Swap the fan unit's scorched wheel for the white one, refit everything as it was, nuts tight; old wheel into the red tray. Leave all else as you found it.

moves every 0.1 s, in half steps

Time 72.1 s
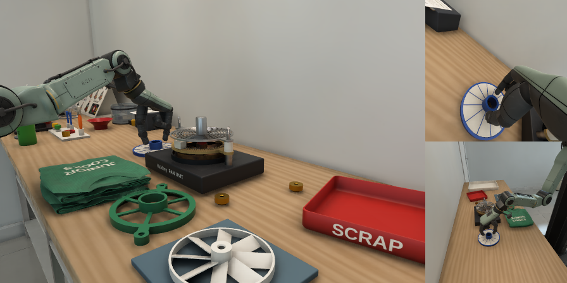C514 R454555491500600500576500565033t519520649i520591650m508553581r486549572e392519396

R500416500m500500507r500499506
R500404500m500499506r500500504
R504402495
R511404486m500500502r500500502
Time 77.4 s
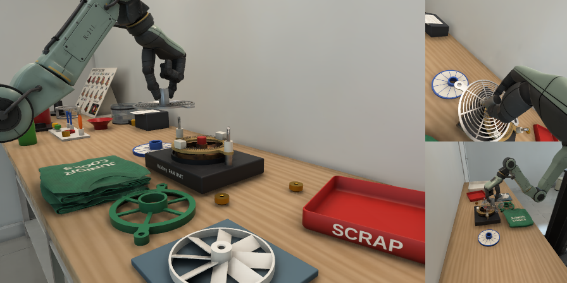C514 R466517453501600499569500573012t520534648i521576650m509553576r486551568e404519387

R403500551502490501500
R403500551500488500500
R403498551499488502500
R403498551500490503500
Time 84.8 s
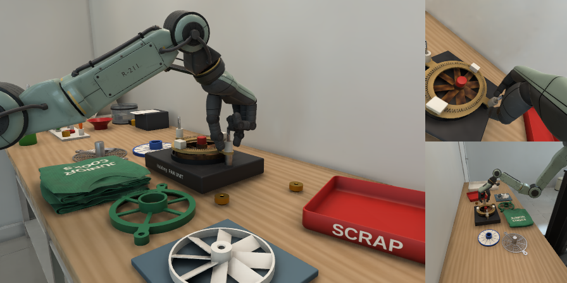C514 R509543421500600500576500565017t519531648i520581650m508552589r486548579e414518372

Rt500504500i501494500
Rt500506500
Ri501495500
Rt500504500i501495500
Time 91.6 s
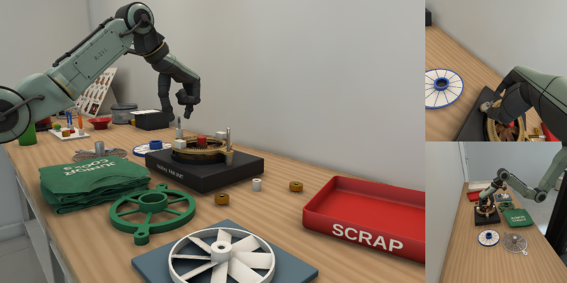C514 R477532459500600500576500565018t519530649i520582650m508552589r486548579e403519387

hold
hold
R501516498
R501532498
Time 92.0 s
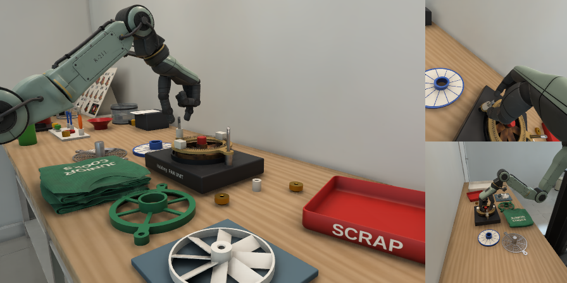C514 R477535459500600500576500565018t519530649i520582650m508552589r486548579e402520386

R500538500
R500536500
R500530500
R500520500
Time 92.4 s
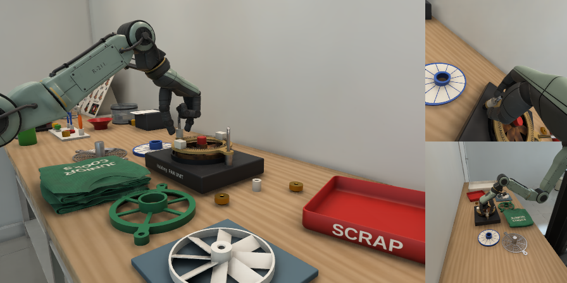C514 R477542459500600500576500565018t519530649i520582650m508552589r486548579e400521384

R500508500
R500502500
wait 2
Rt500502500
Rt500505500i500496500
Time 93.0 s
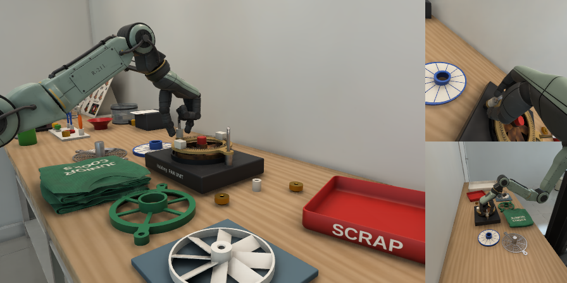C514 R477543459500600500576500565017t519531649i520582650m508552589r486548579e399522384

hold
Rt500504500
Rt500504500i500496500
Rt500504500i500496500
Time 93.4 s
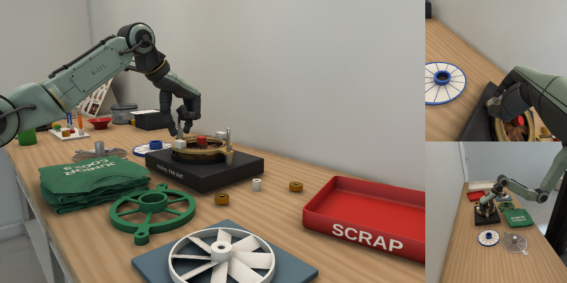C514 R477543459500600500576500565009t520537649i521577650m508552589r486548579e399522384

Rt500504500
Rt500499500i501496500
Ri501496500
Ri500498500
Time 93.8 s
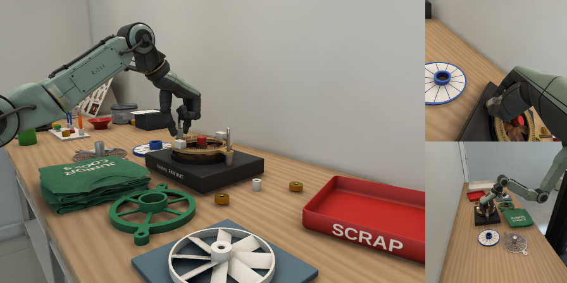C514 R477543459500600500576500565008t519536649i521573650m508552589r486548579e399522384

Rt501506499
Rt501511498i500496499m500500496r500500497
R500498500i501495498r500500496
R500488500i501493498m500500496
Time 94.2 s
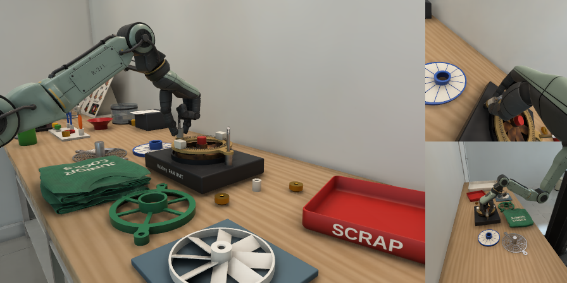C514 R477542459500600500576500565005t520539649i521574650m508553586r486548576e399522384

R500472500m500500496r500500497
R500456500m500500496r500500497
R500442500m500500496r500500497
R501422506m500500496r500501497
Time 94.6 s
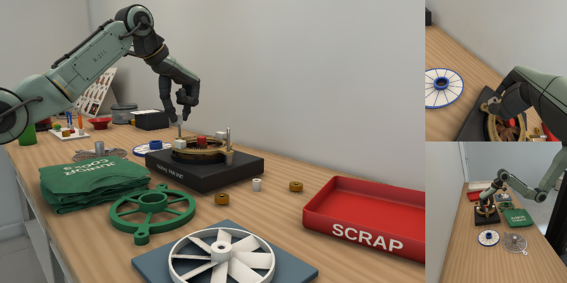C514 R477531459501600500576499565005t520539649i521574650m508553581r486548573e402520386

R503412515r500501497
R506436551m500500497r500501497
R510470584m500500497r500501497
R511490603
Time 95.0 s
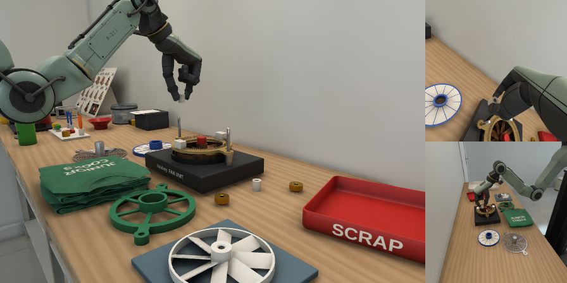C514 R479520472500600500576500564005t520539649i521574650m508553577r486550569e409513397

R511498606i501493498m500501498r500501498
R511500606
R512500604
R511508603
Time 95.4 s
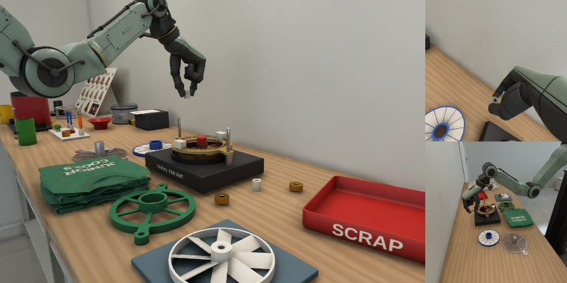C514 R480520496500600499576501565005t520539649i521574650m508554576r486551567e413503411

R509520601
R509546586
R508572565
R504592537
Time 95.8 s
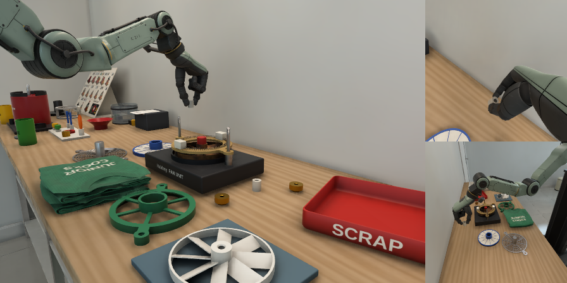C514 R482531513500600499576501565005t520539649i521574650m508554576r486551567e414493421

R503602512
R502608501
R500602500
R498582499
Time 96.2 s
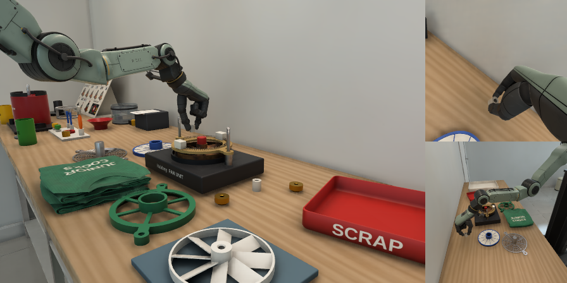C514 R482553514500600499576501565005t520539649i521574650m508554576r486551567e413495420

R500562497
R500542497
R500528497
R498514499
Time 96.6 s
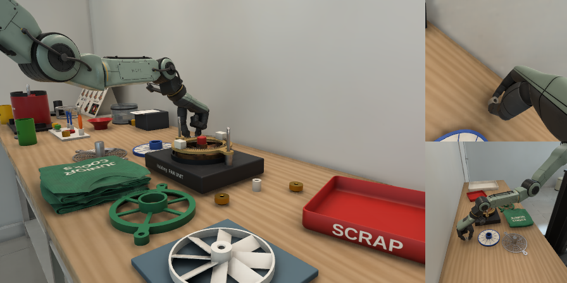C514 R482562514500600500576500565005t520539649i521574650m508554576r486551567e413495420

hold
R500500500
hold
Rt500505499i501494499r500501500
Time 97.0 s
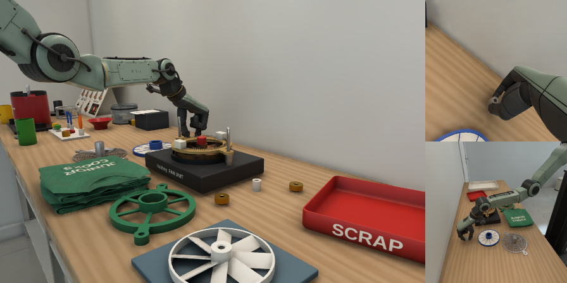C514 R482562514500600500576500565005t520539649i521574650m508554576r486551567e413495420

Rt500502500i500498500
R500502500t500499500i500501500r500499500
Rr500499500
R500500500t500499500
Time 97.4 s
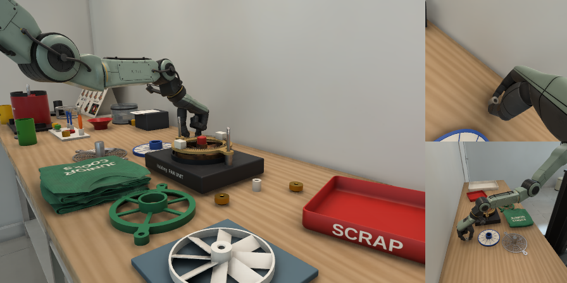C514 R482562514500600500576500565008t520538649i521575650m508554576r486550567e413495420

Rt500499500i500501500
R500500500t500497500i499503500
Rt500493500i499507500m500499503r500499504
R500496500t500490500i499509500m500500505r500499506
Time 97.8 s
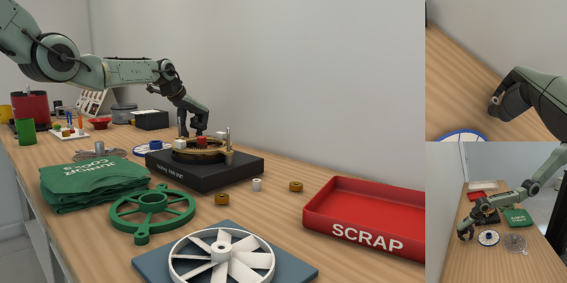C514 R482562514500600500576500565014t520533649i520580650m508553577r486550570e413495420

R500486500t500489500i499511500m500499509r500499506
R500474500t500489500i499511500r500499507
R500450500t500489500i500511500m500501505r500499506
R500428500t500489500i500511500m500500503
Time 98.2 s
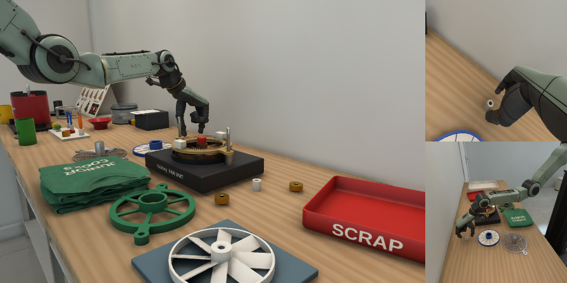C514 R482553514501600500576499565035t520519649i519594650m508553586r487548578e413496420

R500412500t500488500i500511500m500500504r500500502
R501400498t500488500i500511500r500500501
R501396488t500488500i500511500
R503402474t500489500i500511500
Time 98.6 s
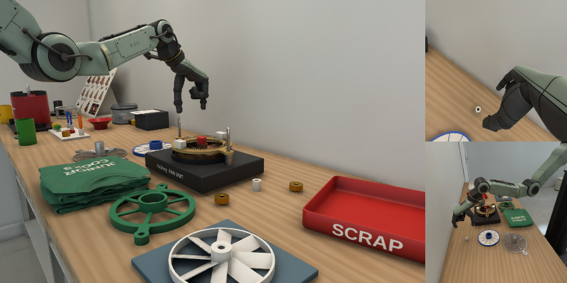C514 R482532512501600501576499565057t520505649i519608650m508553589r486548579e414495420

R508422448t500490500i500509500
R511444422
R512472405
R513490396
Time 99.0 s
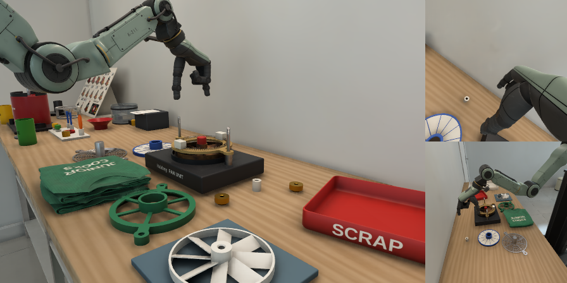C514 R485521494501600501576499565069t519496649i519616650m508553589r486548579e415500413

R513500396
R513502396
R513502393
R513502393
